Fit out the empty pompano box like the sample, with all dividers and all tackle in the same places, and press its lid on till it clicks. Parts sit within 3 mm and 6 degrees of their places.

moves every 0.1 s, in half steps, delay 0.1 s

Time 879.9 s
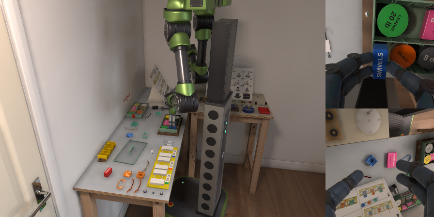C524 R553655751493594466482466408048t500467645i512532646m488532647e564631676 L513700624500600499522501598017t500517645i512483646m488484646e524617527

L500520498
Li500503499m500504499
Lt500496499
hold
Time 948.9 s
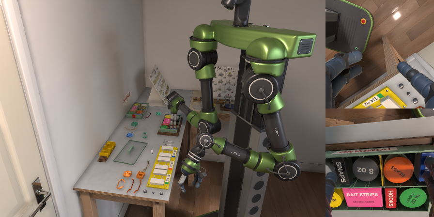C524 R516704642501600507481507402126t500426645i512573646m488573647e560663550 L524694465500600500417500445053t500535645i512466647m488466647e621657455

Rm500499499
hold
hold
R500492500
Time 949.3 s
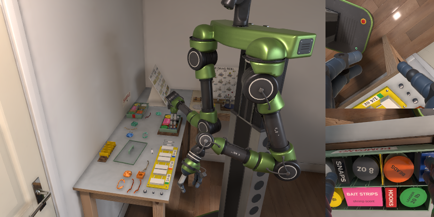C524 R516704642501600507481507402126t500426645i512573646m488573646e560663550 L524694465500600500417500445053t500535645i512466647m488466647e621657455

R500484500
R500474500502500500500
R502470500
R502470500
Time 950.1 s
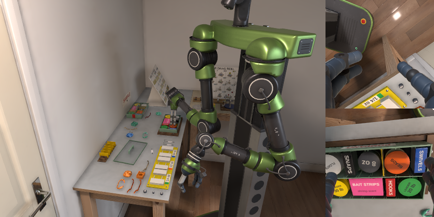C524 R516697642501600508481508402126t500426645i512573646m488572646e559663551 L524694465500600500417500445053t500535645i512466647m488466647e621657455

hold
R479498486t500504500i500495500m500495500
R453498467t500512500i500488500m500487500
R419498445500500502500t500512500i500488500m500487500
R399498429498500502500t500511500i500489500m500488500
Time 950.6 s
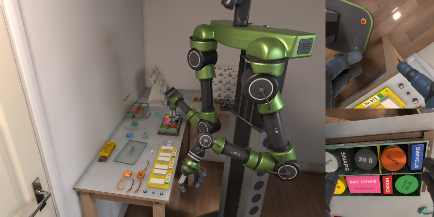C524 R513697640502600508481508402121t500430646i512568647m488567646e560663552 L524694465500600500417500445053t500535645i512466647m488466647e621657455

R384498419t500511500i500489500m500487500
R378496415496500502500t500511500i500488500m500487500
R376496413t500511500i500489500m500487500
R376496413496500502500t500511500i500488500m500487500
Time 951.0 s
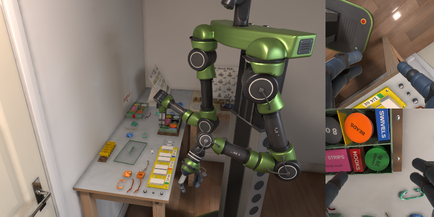C524 R494696627501600508481508402091t500444646i512553647m488551646e560664561 L524694465500600500417500445053t500535645i512466647m488466647e621657455

R374496412t500511500i500488500m500487500
R374496412494500501500t500511500i500488500m500488500
R374496412t500511500i500488500m500488500
R376496413t500512500i500488500m500488500
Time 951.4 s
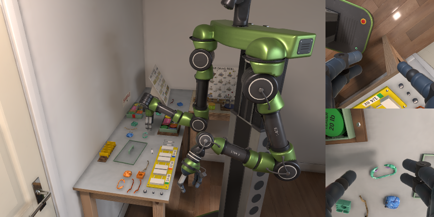C524 R471696613501600507481507402064t500457646i512540647m488537646e547665569 L524694465500600500417500445053t500535645i512466647m488466647e621657455

R376496413496500502500t500512500i500488500m500488500
R379494411496500502500t500512500i500488500m500488500
R381494409t500513500i500487500m500488500
R383494405496500502500t500513500i500487500m500489500
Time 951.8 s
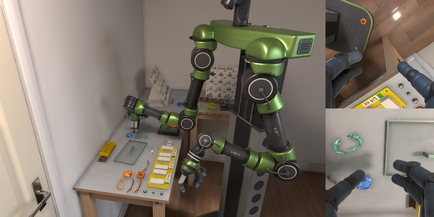C524 R449695598501600505481505402037t500471646i512526647m488523646e528663570 L524694465500600500417500445053t500535645i512466647m488466647e621657455

R388494402t500512500i500492500m500495500
R392494396496500502500t500506500i500494500m500496500
R397494393496498502500t500503499i500498499
R401494389t500506497i500494498m500494498
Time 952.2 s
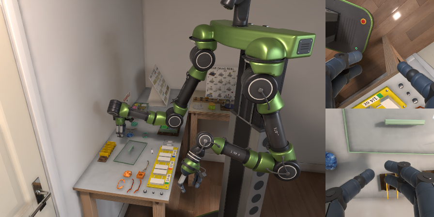C524 R428695581500600503481503402013t500485646i512515647m488514647e509657567 L524694465500600500417500445053t500535645i512466647m488466647e621657455

R413494392496500502500t500503499i500498499m500499499
R424494398496500502500t500505498i500496499m500497499
R443494416t500506498i500495499m500497499
R459496435t500507498m500496499
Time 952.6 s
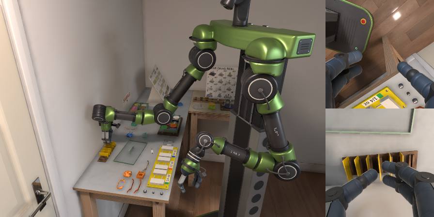C524 R412694563500600502481502402006t500488644i512511646m488511645e493647559 L524694465500600500417500445053t500535645i512466647m488466647e621657455

R478496463t500496502i500502501m500502501
Rt500494503
hold
R502498500
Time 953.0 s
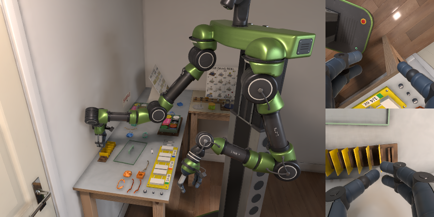C524 R406694555500600501481501402004t500489645i512510646m488510646e487642555 L524694465500600500417500445053t500535645i512466647m488466647e621657455

hold
hold
R502518500
R502540500
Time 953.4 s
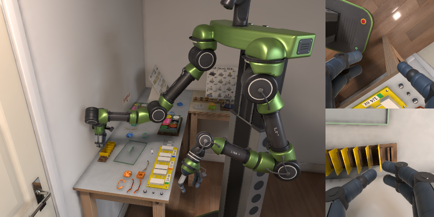C524 R406694555500600501481501402008t500487646i512512646m488512646e487642555 L524694465500600500417500445053t500535645i512466647m488466647e621657455

R502558500498498500500
R502562500
R502556500
R502544500
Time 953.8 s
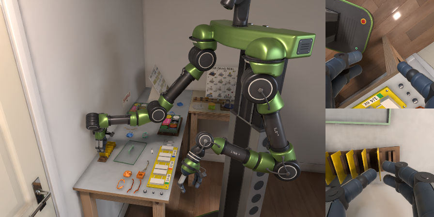C524 R406704555500600500482500402008t500487646i512512646m488512646e487642555 L524694465500600500417500445053t500535645i512466647m488466647e621657455

R502524500
R502510500
hold
hold
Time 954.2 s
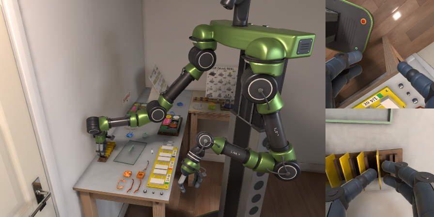C524 R406708554500600500482500402008t500487646i512512646m488512646e486642555 L524694465500600500417500445053t500535645i512466647m488466647e621657455

hold
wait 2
R504498500
hold
hold
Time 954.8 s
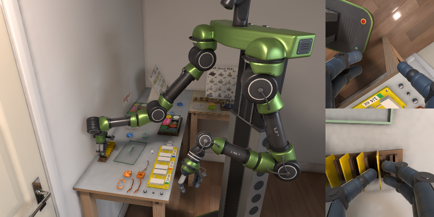C524 R406709554500600500482500402008t500487646i512512646m488512646e487642555 L524694465500600500417500445053t500535645i512466647m488466647e621657455

hold
Rt500505500i500497501m500497501
Ri500496501m500496501
Rt500506500i500495500m500495500
Rt500505500i500494500m500494500
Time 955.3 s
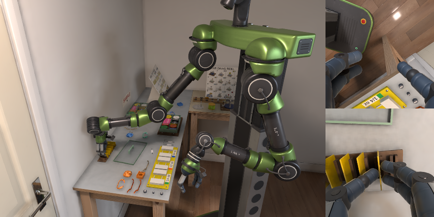C524 R406709554500600500482500402002t500491646i512509647m488510647e487642555 L524694465500600500417500445053t500535645i512466647m488466647e621657455

R502494502t500504498i500497498m500497498
R502482502t500508496i500494497m500494497
R502468500t500512493i500490495m500491495
R502452500t500512494m500490496
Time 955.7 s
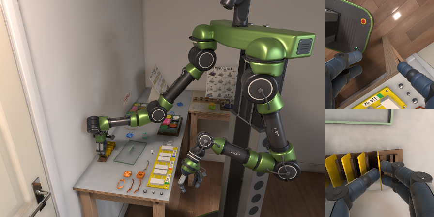C524 R406707555500600500482500402000t500493645i512508647m488508647e487642555 L524694465500600500417500445053t500535645i512466647m488466647e621657455

R506444503496500502500m500490496
R518444518474500503500
R534452538447500507500i500490496
R556468562429500509500
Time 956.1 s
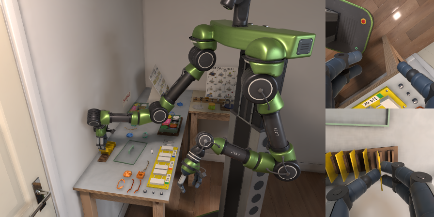C524 R407698556498600492482491402000t500493645i512508647m488507646e489644557 L524694465500600500417500445053t500535645i512466647m488466647e621657455

R574482582421500510500
R590492598423500510500
R601498607429498509500
R609500610439498508500
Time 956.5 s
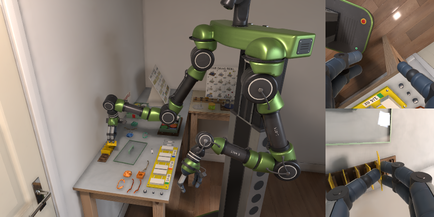C524 R420695569492585449484448416000t500493645i512507647m488507646e504654572 L524694465500600500417500445053t500535645i512466647m488466647e621657455

R611500608455498505500
R608498604492498499500
R601496593531498491500
R588496580560498486500
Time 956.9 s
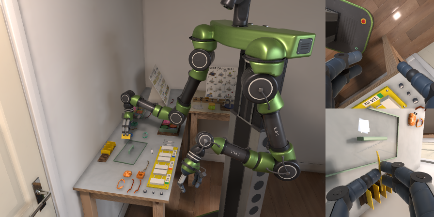C524 R439695587490573433486432428000t500493645i512507647m488507646e519660580 L524694465500600500417500445053t500535645i512466647m488466647e621657455

R577496566574498484500
R574496564582498482500
R577496568580500482500
R588494584564500485500
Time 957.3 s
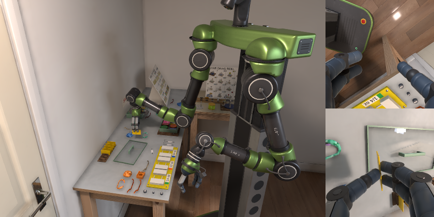C524 R454695600499595469482469407000t500493645i512507647m488507646e527663576 L524694465500600500417500445053t500535645i512466647m488466647e621657455

R598496597543500488500
R608496606523500492500
R611498610511500493500
R613498612503500494500
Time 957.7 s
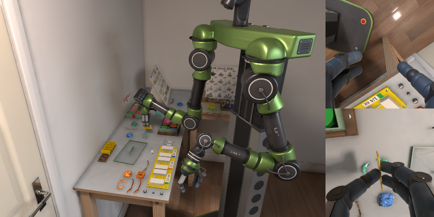C524 R471695617506599491480493402000t500493645i512507647m488507646e538665572 L524694465500600500417500445053t500535645i512466647m488466647e621657455

R611498610
R611500610498500496500
R611498610
R611500612498502496500
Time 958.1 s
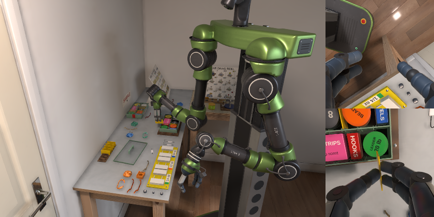C524 R491695636508599490480492402000t500493645i512507647m488507646e545665571 L524694465500600500417500445053t500535645i512466647m488466647e621657455

R611500610
R604500605501500494500
R594502596501500494500
R574510576
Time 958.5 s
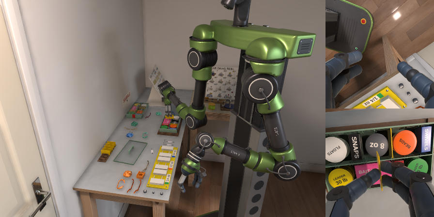C524 R510695654510599488479490403000t500493645i512507647m488507646e545665573 L524694465500600500417500445053t500535645i512466647m488466647e621657455

R555518554
R531516531
hold
hold
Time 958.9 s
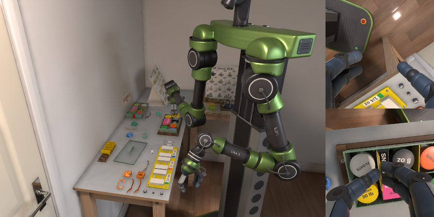C524 R519698662511599488479491403000t500493645i512507647m488507646e544665576 L524694465500600500417500445053t500535645i512466647m488466647e621657455

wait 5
R500500498
hold
hold
R500498500
hold
hold
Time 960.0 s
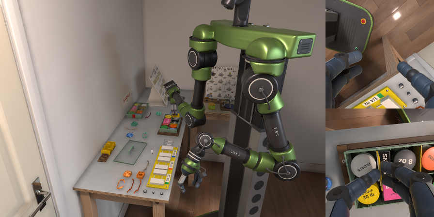C524 R519698663511599489479491403000t500493645i512507647m488507646e544665576 L524694465500600500417500445053t500535645i512466647m488466647e621657455

R502502500496500500500
R502506500494500499500
R502508502492500499500i500489495
R500508500
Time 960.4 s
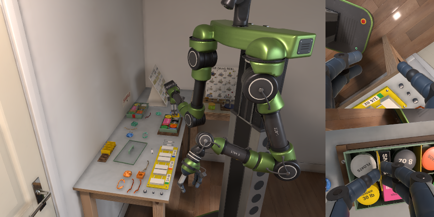C524 R519699663512598486479489403000t500493645i512507647m488507646e543665577 L524694465500600500417500445053t500535645i512466647m488466647e621657455

R500508500
R498508500
R498506500
R498506500
